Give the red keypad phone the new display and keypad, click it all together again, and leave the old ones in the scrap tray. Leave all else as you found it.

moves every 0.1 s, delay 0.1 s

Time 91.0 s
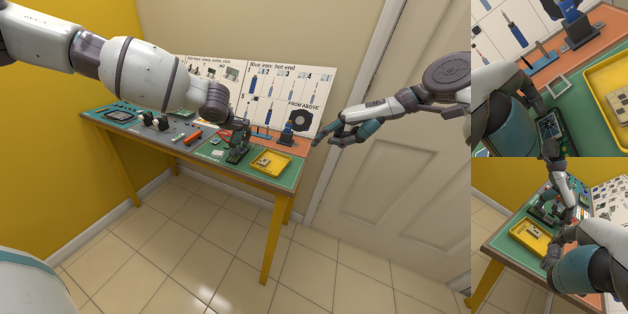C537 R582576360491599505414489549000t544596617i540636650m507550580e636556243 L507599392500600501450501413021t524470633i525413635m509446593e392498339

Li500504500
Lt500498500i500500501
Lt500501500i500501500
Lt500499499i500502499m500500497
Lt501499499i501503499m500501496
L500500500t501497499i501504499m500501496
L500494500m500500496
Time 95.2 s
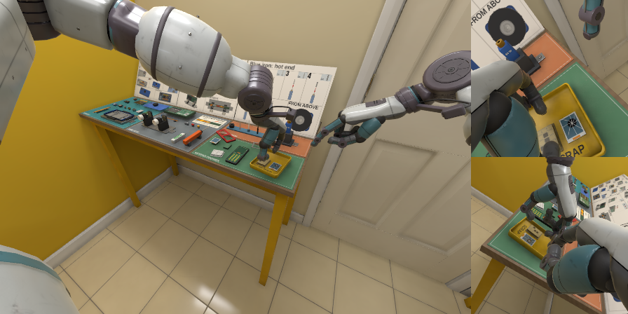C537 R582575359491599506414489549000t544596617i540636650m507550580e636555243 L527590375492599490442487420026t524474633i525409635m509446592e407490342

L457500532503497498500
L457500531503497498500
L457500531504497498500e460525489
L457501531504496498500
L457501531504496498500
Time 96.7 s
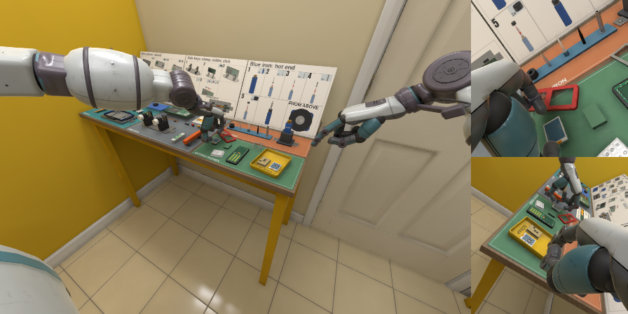C537 R582575359491599505414489549000t544596617i540636650m507550580e636555243 L480596410500600499450500413026t524474633i525409635m509446592e370515330

hold
hold
L500501500
L501503500
L501505500
L500505500
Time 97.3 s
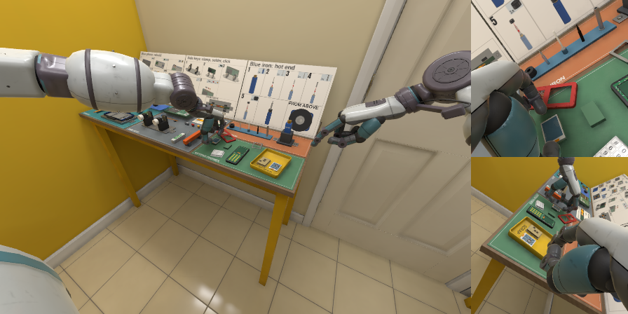C537 R582575359491599505414489549000t544596617i540636650m507550580e636555243 L481597410500600500450500413026t524474633i525409635m509446592e371515330

L500505500
L500504500
hold
hold
hold
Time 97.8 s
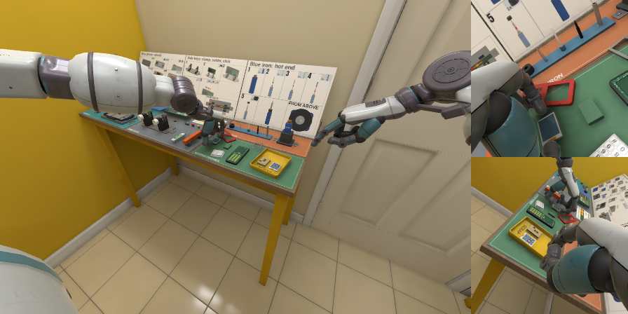C537 R582575359491599505414489549000t544596617i540636650m507550580e636555243 L480599410500600500450500413026t524474633i525409635m509446592e371516330

Lt500496500i501504500
Lt500495500i501505500
Li501505500
Lt500497500i500505500
Li500505500
Lt500502500i499500500
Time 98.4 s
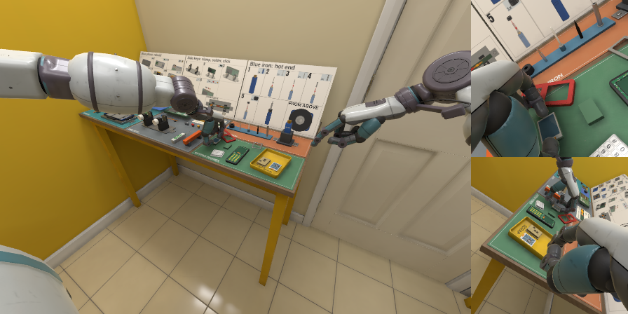C537 R582575359491599505414489549000t544596617i540636650m507550580e636555243 L481599410500600500450500413019t524470634i525416636m509446592e371516330

Lt500500499i500502499m500500499
Lt500498499i500503499m500500496
L500497500t500497499i501504499
L500491500m500500496
L503484498t500497499i501505498m500500496
L509479494m500500496
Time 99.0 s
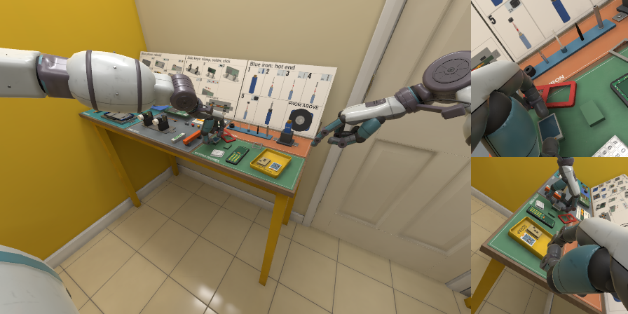C537 R582576359491599505414489549000t544596617i540636650m507550580e636555243 L481596410501600500450500413019t524470633i526416635m509446587e370515330

L518482488m500500496
L529489480e516485508
L537495475m500499497e521483511
L539498474
L537501475
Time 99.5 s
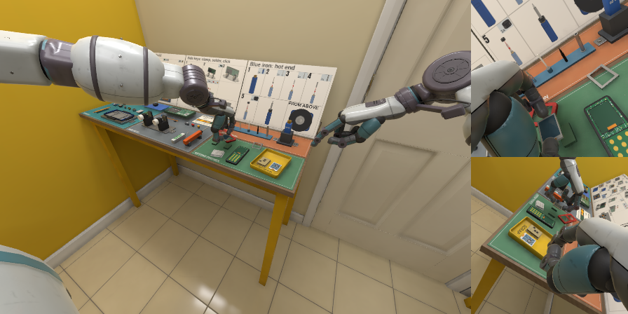C537 R582576359491599505414489549000t544596617i540636650m507550580e636555243 L495590400500600500451500413019t524470634i526416635m509445582e378507333

L532503478
L525507483
L517513488
L509515493
L504513498
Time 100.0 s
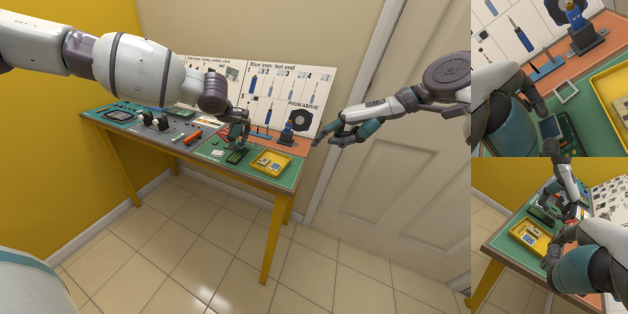C537 R582576359491599505414489549000t544596617i540636650m507550580e636555243 L507595392500600500451500413019t524470634i526416635m509445581e388502338

L501509500
hold
hold
hold
L499501500499500498500
L499502501497500497500
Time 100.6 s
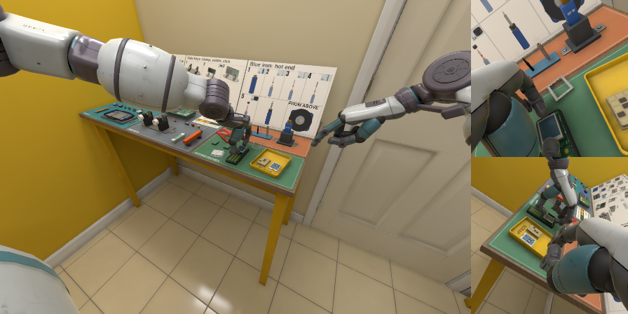C537 R582576359491599505414489549000t544596617i540636650m507550580e636555243 L507597392500600500450500413019t524470634i526416635m509445581e388503339

L499503502
L500502501
L501502500
hold
L500501501
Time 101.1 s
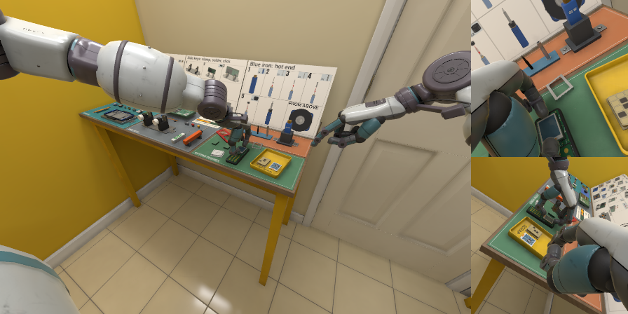C537 R582576359491599505414489549000t544596617i540636650m507550580e636555243 L507598392503600497450499413019t524470634i526416635m509445581e388504339

L499501501
L499501500
L499500499
hold
L500500499
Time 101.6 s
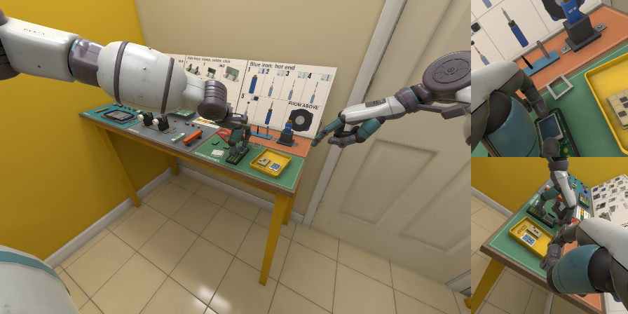C537 R582576359491599505414489549000t544596617i540636650m507550580e636555243 L507598392503600497450499413019t525470634i526416635m509445581e388504339

L501501500
hold
L500501501
hold
hold
Lt500498499i500502499
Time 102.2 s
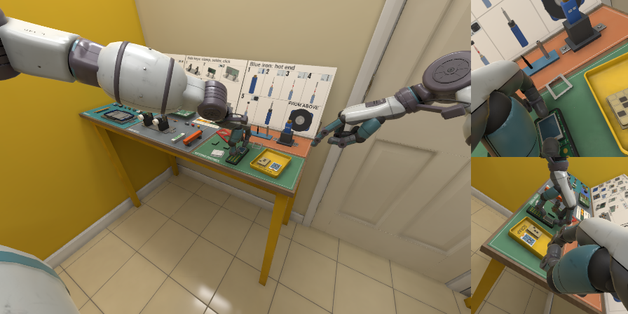C537 R582576359491599505414489549000t544596617i540636650m507550580e636555243 L507599392503600497450499413019t525470634i526416635m509445581e388504339

Lt499500500i500501500
Lt500501500i500499500
hold
Lt500502500i500498500
Lt500502500i500498500
Lt500506500i499495500m500500501
Lt500507500i499495500m500501505
Lt500504500i499496500m500500507
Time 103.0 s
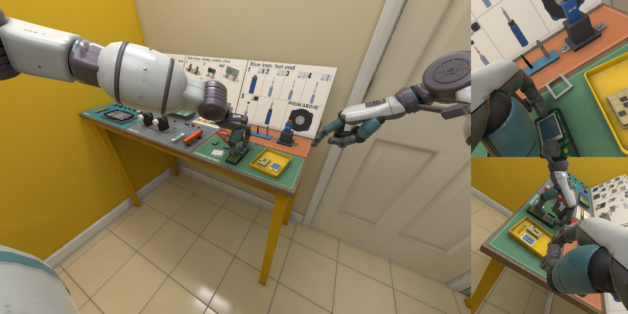C537 R582576359491599505414489549000t544596617i540636650m507550580e636555243 L507599392503600497450499413027t524476634i525411635m509445583e388504339

Lt499500500i500497500m500500507
L500496500500499500500t500498500i500498500m500500506
L500488500
L501483501500495500500m499500503
L503484501500489500500i500501500
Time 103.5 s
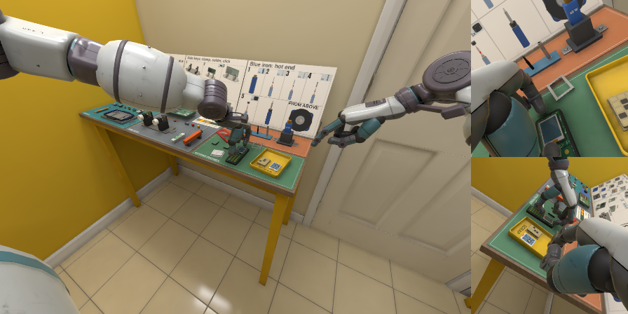C537 R582576359491599505414489549000t544596617i540636650m507550580e636555243 L507596392503600497452499413028t524476633i525408635m509446592e388503338

L506488503501482500500m500500501
L510492505501476501500
L511495506500472501500
L512496506500470501500
L512497506501469502500
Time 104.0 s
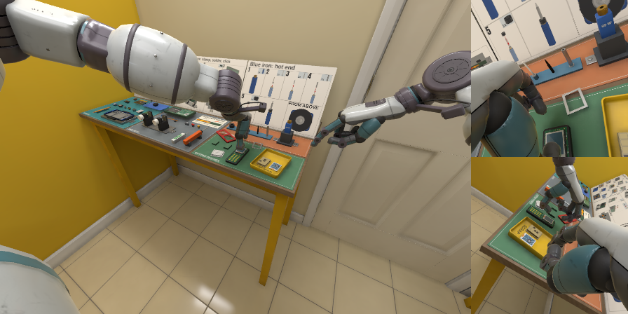C537 R582576359491599505414490549000t544596617i540636650m507550580e636555243 L511591395504600499493499400028t524476633i525409635m509446593e402494342

L512498506501468502500
L511499506501468502500
L511500505500469502500e547495511
L511501505500469502500e540511515
L511502506500469501500e534525518
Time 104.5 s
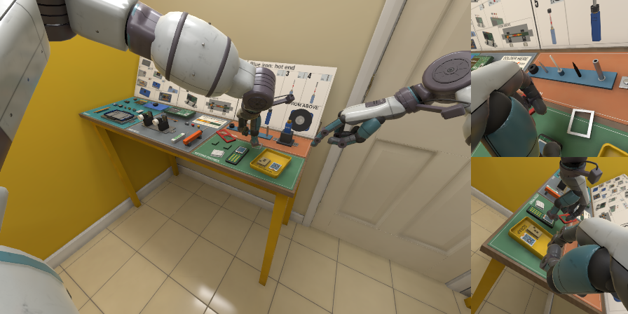C537 R582576360491599505414489549000t544596617i540636650m507550580e636555243 L516590397502600501542500409028t524476633i525409635m509446593e425491348

L511504507500469501500e538523516
L511504507500469502500e541514511
L512504506500470502500e544507507
L512506505500471502500
L510508505500476501500
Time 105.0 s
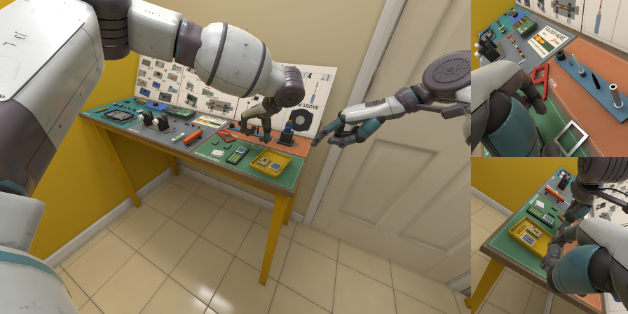C537 R582576359491599505414490549000t544596617i540636650m507550580e636555243 L522592401500600501586501449028t524476633i525409635m509446593e444498353

L506511504499482501500
L503512503499488500500
L501514501
L500512500
hold
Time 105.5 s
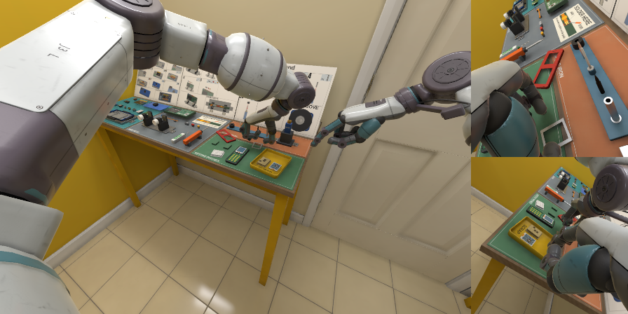C537 R582576359491599505414490549000t544596617i540636650m507550580e636555243 L524597402499600500594501466028t524476633i525409635m509446593e452503354

hold
hold
hold
L502502499t500498500i500502500e501503501
L503503498m500500499e501506502
L502505498t500496499i500503499m500500496e501506502
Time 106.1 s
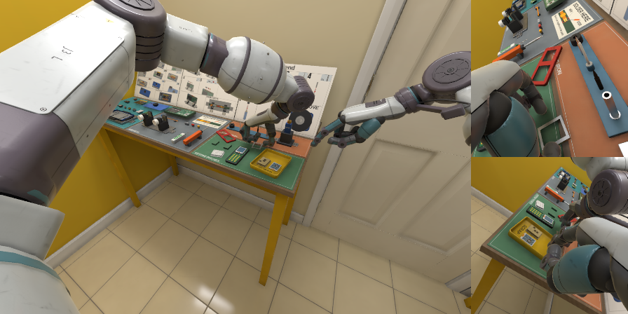C537 R582576359491599505414489549000t544596617i540636650m507550580e636555243 L525599401499600500594501465026t524474633i525410635m509446593e452504355

L500506500t500499500i500501500m499500500e499506502
L500506500m500500502e501503501
L500505500e501503501
Lm500500501
hold
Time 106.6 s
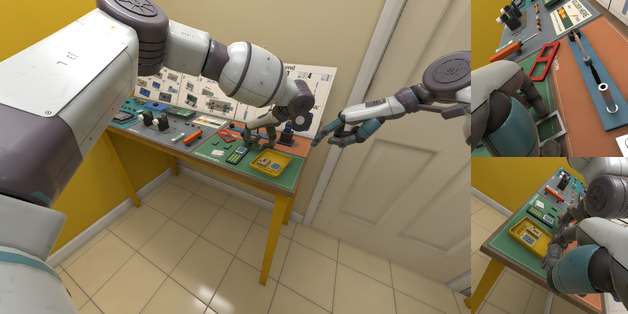C537 R582576359491599505414489549000t544596617i540636650m507550580e636555243 L525601401499600500594501465024t524473633i525411635m509446593e452506355

hold
Lt500498500i500502500
Lt500495500i501505500
hold
Lt500496500i501505500
Li500505500
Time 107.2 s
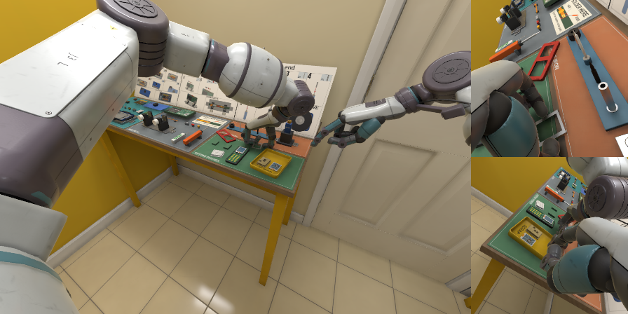C537 R582576359491599505414489549000t544596617i540636650m507550580e636555243 L525601401499600500594501465018t524469634i526416635m508446593e452505355

Lt500502499i500501499
Lt500497498i500505498m500500497
Lt501492497i502507497m500501496
L500499500t501490497i502508497m500501496
L500494500t501489496i502511496m500500496
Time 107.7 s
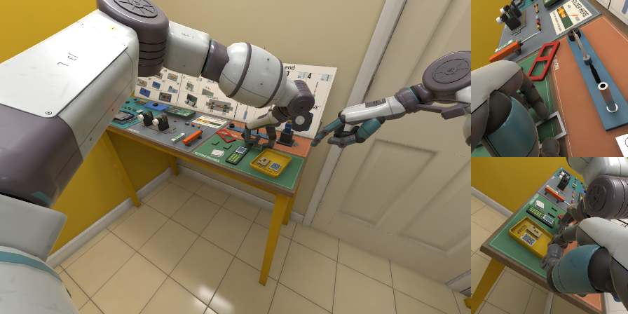C537 R582576359491599505414489549000t544596617i540636650m507550580e636555243 L525601401499600500594501465017t524469633i526417635m508447589e452505355

L499487500m501500496
L497479498500501500500m501500496
L493475495500503500500m500500496
L482479488500506500500
L470488481500508500500m500500496
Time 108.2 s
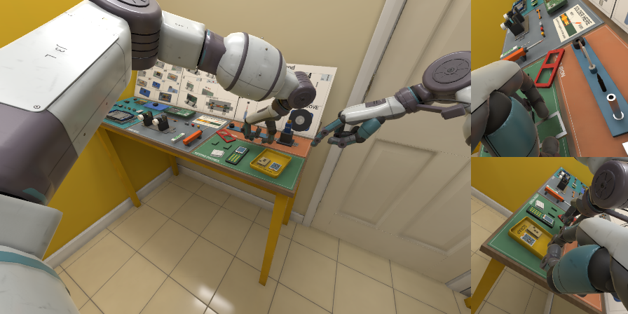C537 R582576359491599505414489549000t544596617i540636650m507550580e636555243 L523592400499600501593501463017t525469634i526417635m509446584e446499353

L466497479500509500500
L469503481500508500500e462499496
L478510486499506501500m500499498e473506499
L486515491499503501500e485508501
L494515496e495507502
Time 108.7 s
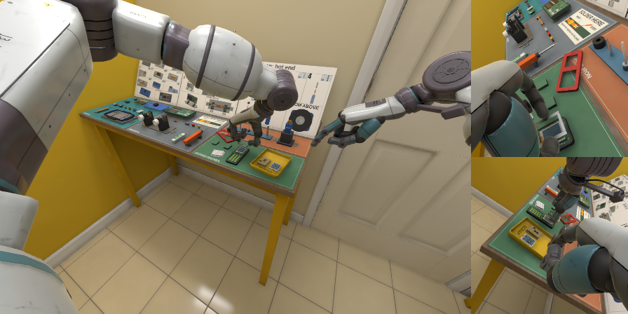C537 R582575359491599505414489549000t544596617i540636650m507550580e636556243 L509593391499600501587501450017t525469634i526417635m509446580e430499352

L498512499e500505502
L499507500e501502501
hold
hold
hold
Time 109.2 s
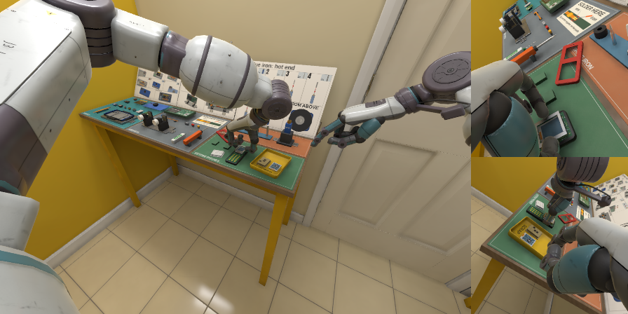C537 R582576360491599505414489549000t544596617i540636650m507550580e636556243 L507597390499600501587501450017t525469634i526417635m509445579e429501352

L500500500501500499500
L500501500502499499500
L499502499
L500502499501500500500
L500503500
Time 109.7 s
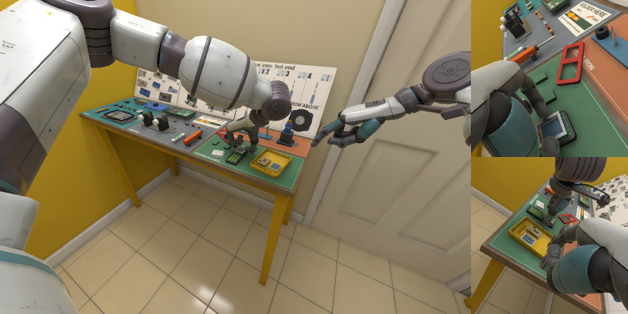C537 R582576360491599505414489549000t544596617i540636650m507550580e636556243 L507598390500600503587502451017t525469634i526417635m509445579e429501352

L500503501
L500504500
L500505500
L500508500
L500511500
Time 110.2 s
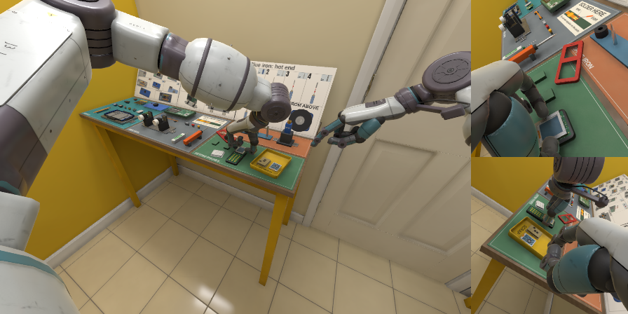C537 R582576360491599506414489549000t544596617i540636650m507550580e636556244 L507599391500600503587502451017t525468633i526416635m509445579e429501353

L500512500
L499513500
hold
L499511501
L499507501
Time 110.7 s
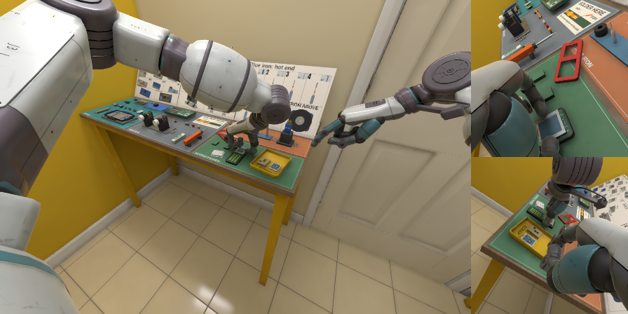C537 R582576360491599506414489549000t544596617i540636650m507550580e636556244 L507600391500600504587502451017t525468633i526416634m509445579e430501353

L499503501
L499500501
L500497500
L500496500
L500497500
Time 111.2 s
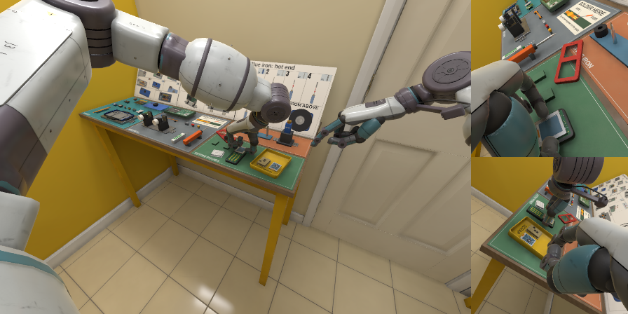C537 R582576359491599505414489549000t544596617i540636650m507550580e636555243 L507598390500600503587502451017t525468633i526416635m509445579e429501352

L500500500
L500503500
hold
hold
hold
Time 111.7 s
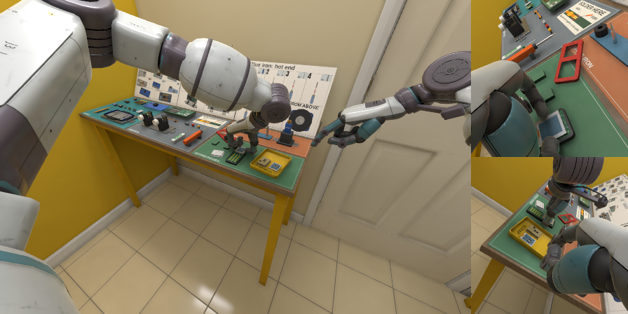C537 R582576359491599505414489549000t544596617i540636650m507550580e636555243 L507599390500600503587502451017t525468633i526416635m509445579e429501353

Lt500495498i501506498m500499500
Lt499500500i500501500m500500501
Lt500501500i500499500m500501500
Lm500501500
Lt500502500i500498500
Lt500502500i500498500
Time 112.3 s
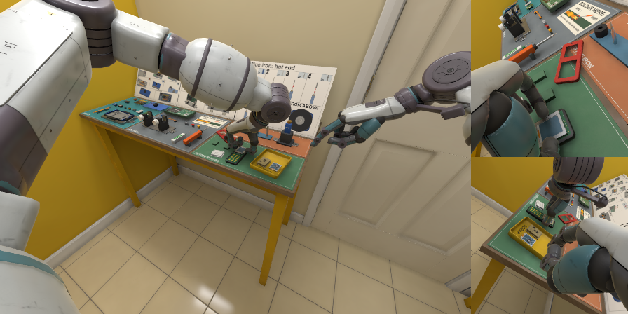C537 R582576359491599505414489549000t544596617i540636650m507550580e636556243 L507599390500600503587502451019t524470633i526415635m509446579e429501353

Lt500505500i499495500m500500501
Lt500503500m500500506
Lm500500507
Lm500500508
Lm500500507
Lm500500506
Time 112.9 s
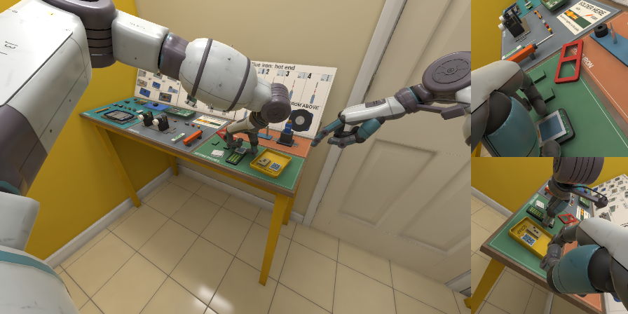C537 R582576359491599505414489549000t544596617i540636650m507550580e636556243 L507599390500600503587502451025t524474633i525410636m509446589e429501353

hold
hold
L500492500t500502500i500498500
L499484500
L491479499500497499500
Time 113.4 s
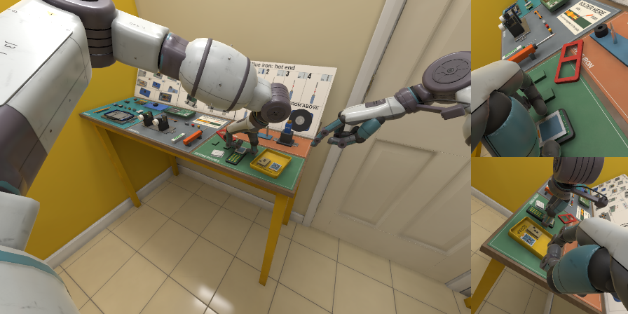C537 R582576359491599505414489549000t544596617i540636650m507550580e636555243 L507596390500600503587502451027t524475633i525409636m509446592e428499352

L482481497499494499500
L470488497498491499500e470501494
L464495496497489499500e467508495
L463501496498488499500e466508494
L467504496498490499500
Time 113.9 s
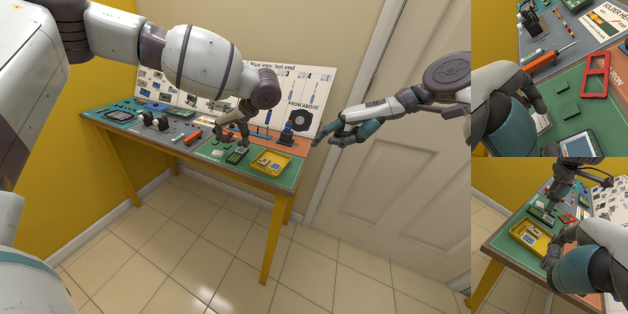C537 R582576359491599505414489549000t544596617i540636650m507550580e636555243 L495590389502600501593499463028t524475633i525408636m509446592e414500349

L475509497498492499500
L483514498499495500500
L491515499
L497513499
L500508500
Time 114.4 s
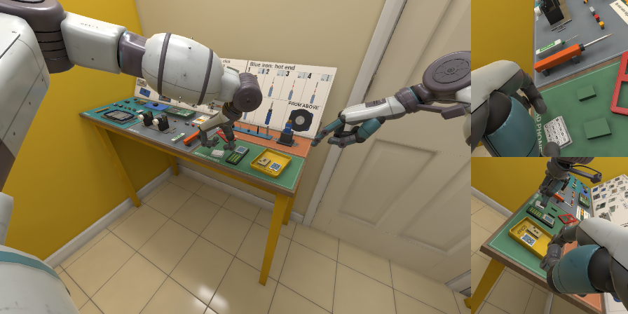C537 R582576359491599505414489549000t544596617i540636650m507550580e636555243 L485596388503600500596497473028t524475633i525408636m509446592e408503348

hold
hold
hold
L501501500
L501503500
L501505500
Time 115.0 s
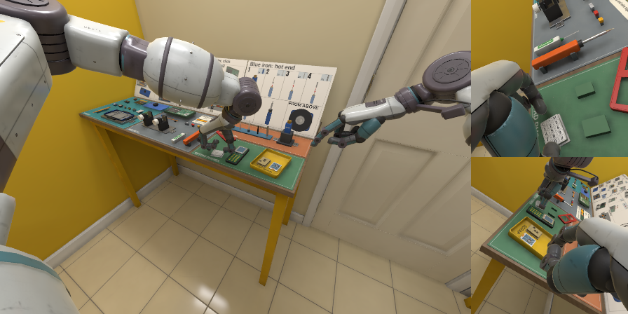C537 R582576359491599505414489549000t544596617i540636650m507550580e636555243 L485597388503600500596497473028t524475633i525408636m509446592e409504348

L500505500
L500504500
L500503500
L500502500
hold
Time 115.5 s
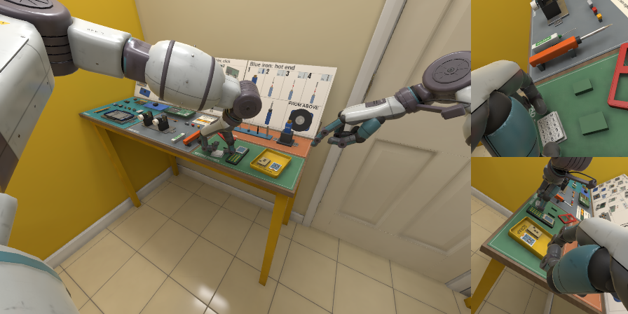C537 R582576359491599505414489549000t544596617i540636650m507550580e636555243 L485600388503600500596497473028t524475633i525408636m509446592e410504349

hold
Lt500498500i500502500
Lt500495500i500505500
Lt500495500i500505500
Lt500496500i501505500
Lt500497500i501505500
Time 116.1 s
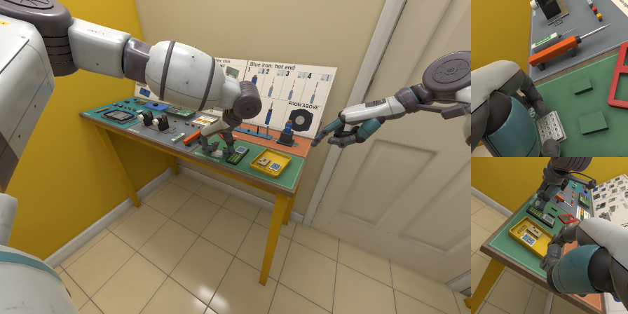C537 R582576359491599505414489549000t544596617i540636650m507550580e636555243 L485600388503600500596497473020t524471634i525414636m509446592e409504349

Lt500499500i500502500
Lt500501499i500502499
Lt500498498i500504498m500500497
L500500500m500501496
L500494500t500496499i501505499
L500488500m500500496
